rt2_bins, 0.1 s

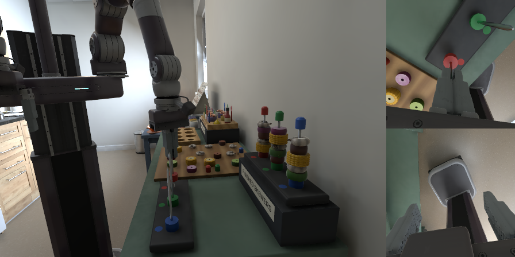R 310 -114 230, 0 0 -100, -26 -97 0, 94. L 435 230 124, -1 0 -100, -10 -100 0, 4. Base. Camera 921 -23 317, -81 55 -23, 57 82 -4

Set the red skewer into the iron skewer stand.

0 128 128 128 128 128 128 0 128 128 126 128 128 128 255 128 128 128
